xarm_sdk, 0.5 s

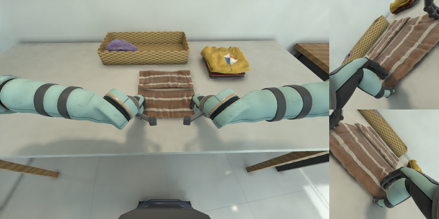R 522 -116 16, 7 0 -100, 100 5 7, 30, tips 13 18 104, 18 60 105, 3 61 105. L 520 88 17, 7 0 -100, -100 5 -7, 31, tips 13 -18 105, 18 -61 105, 3 -61 105. Base. Head 0 34. Camera 257 0 400, 58 0 -81, 0 -100 0
right.set_servo_cartesian([521.8, -115.7, 16.0, 175.8, 0.0, 93.1])
right.set_gripper_position(311)
right.move_thumb(12.9, 18.3, 104.4)
right.move_index(17.8, 60.1, 105.1)
right.move_middle(3.4, 60.6, 105.4)
left.set_servo_cartesian([519.5, 88.3, 16.9, -175.9, 0.2, -92.7])
left.set_gripper_position(323)
left.move_thumb(12.7, -17.9, 104.6)
left.move_index(17.8, -61.1, 105.5)
left.move_middle(3.4, -61.1, 105.5)
base.move(0.0, 0.0, 0.0)
head.move(0.0, 34.4)

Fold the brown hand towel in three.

right.set_servo_cartesian([521.8, -116.0, 14.0, 175.8, 0.0, 93.1])
right.set_gripper_position(300)
right.move_thumb(12.9, 19.4, 104.4)
right.move_index(17.9, 59.8, 105.1)
right.move_middle(3.4, 60.2, 105.3)
left.set_servo_cartesian([520.1, 88.3, 13.6, -175.9, 0.2, -92.7])
left.set_gripper_position(310)
left.move_thumb(12.6, -19.0, 104.6)
left.move_index(17.8, -60.1, 105.5)
left.move_middle(3.4, -60.0, 105.5)
base.move(-0.1, 0.2, 0.0)
head.move(-0.1, 34.5)
